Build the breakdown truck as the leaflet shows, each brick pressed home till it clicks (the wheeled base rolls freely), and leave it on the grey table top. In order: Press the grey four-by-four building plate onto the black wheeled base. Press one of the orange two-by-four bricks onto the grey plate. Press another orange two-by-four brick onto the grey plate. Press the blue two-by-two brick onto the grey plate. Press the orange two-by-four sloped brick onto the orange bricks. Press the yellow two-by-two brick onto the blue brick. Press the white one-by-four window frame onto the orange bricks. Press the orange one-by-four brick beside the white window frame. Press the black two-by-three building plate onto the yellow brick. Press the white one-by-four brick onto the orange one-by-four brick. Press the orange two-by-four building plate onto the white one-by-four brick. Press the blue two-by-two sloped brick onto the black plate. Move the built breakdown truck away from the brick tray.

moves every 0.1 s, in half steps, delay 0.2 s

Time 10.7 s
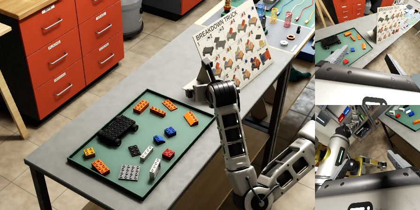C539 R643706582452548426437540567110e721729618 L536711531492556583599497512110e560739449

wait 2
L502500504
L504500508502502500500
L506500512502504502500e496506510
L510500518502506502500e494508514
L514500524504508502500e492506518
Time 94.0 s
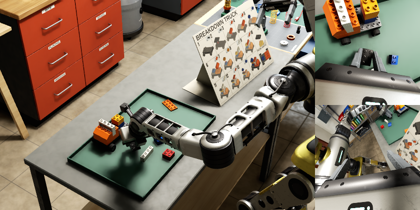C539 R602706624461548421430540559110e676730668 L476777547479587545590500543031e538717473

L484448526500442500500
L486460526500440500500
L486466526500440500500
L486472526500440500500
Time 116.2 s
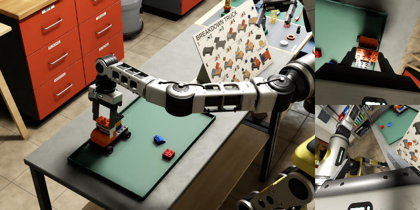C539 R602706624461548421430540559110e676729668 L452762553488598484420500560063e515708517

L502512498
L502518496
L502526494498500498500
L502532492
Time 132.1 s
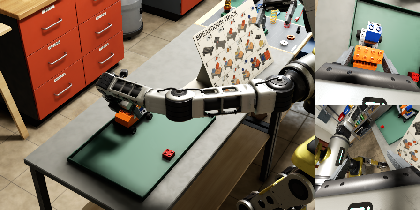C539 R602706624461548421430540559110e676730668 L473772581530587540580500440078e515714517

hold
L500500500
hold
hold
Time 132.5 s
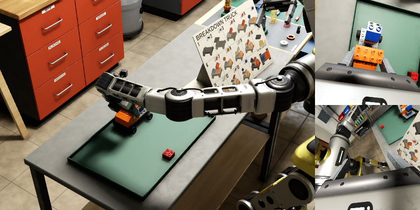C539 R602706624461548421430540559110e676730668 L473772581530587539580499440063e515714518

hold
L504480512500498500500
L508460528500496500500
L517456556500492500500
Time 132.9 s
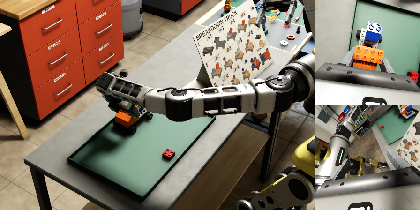C539 R602706624461548421430540559110e676730668 L473772581530587539580499440063e515714518

L525464580500488500500
L529474592502486500500
L529482596502486500500e499486544
L531490598500486500500e501488550
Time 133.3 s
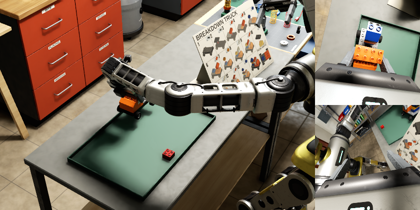C539 R602706624461548421430540559110e676730668 L477763595527587541584499446063e514711521

L531494598500484500500e501494556
L531500596502484500500e503496558
L529502596502486502500
L529506598500486502500
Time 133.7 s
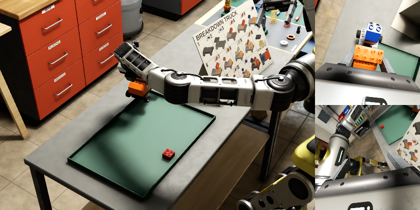C539 R602707624461548421430540559110e676729668 L484762616522587544590499456063e514709532

L531512596500484500500
L529518592502486500500
L525524582502488500500
L519532560500490500500
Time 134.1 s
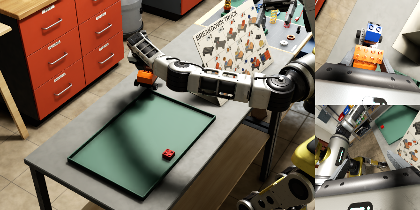C539 R602706624461548421430540559110e676729668 L491764637517587547594500467063e517709547

L512536536500494500500
L504528516
L500518504
L498508500
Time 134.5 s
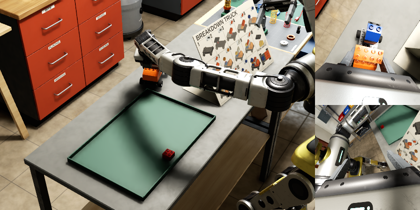C539 R602706624461548421430540559110e676729668 L494771649514587548596500472063e521713560

L500506498
hold
hold
hold
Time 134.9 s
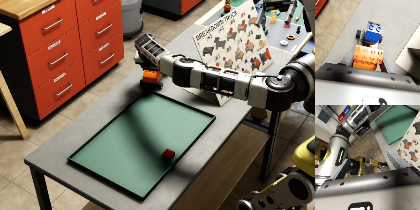C539 R602706624461548421430540559110e676729668 L494773649514587548596500472063e522715561

hold
L500502500500500500514
hold
hold
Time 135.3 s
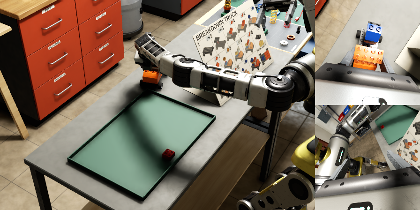C539 R602706624461548421430540559110e676730668 L494773649514587548596500472063e522715561

hold
L500494500
L500472500
L500444500
L498422494
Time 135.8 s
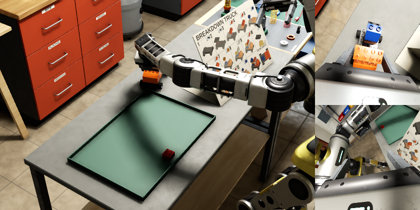C539 R602706624461548421430540559110e676730668 L494773649514587548596500472077e522715561

L496412484
L492414470
L488428458
L488458458
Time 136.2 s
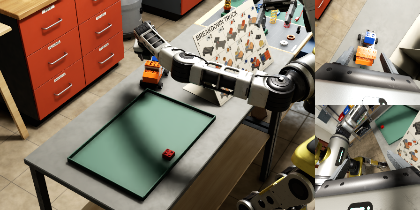C539 R602706624461548421430540559110e676730668 L494758648514587548596500472077e520707558

L492486466e492482466
L496500482e496490482
L498500494e498500496
hold
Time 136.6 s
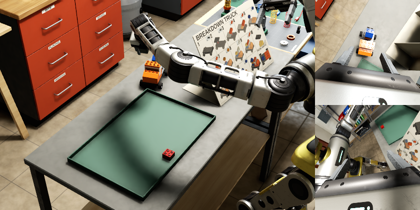C539 R602706624461548421430540559110e676729668 L491747639514587548596500472077e518701549

hold
hold
hold
hold
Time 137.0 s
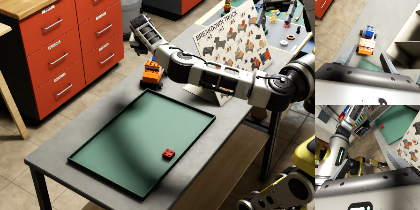C539 R602706624461548421430540559110e676729668 L491747638514587548596500472077e518701549

hold
hold
hold
hold
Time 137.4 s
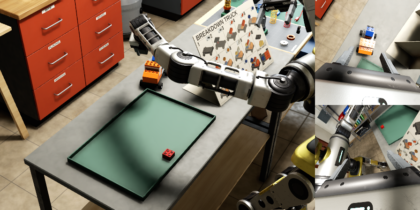C539 R602706624461548421430540559110e676729668 L491747638514587548596500472077e518701549

hold
hold
hold
hold
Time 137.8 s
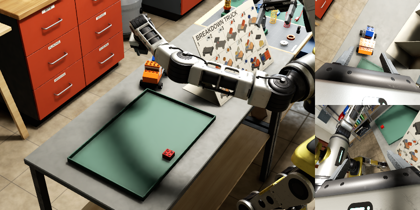C539 R602706624461548421430540559110e676729668 L491747638514587548596500472077e518701549

done
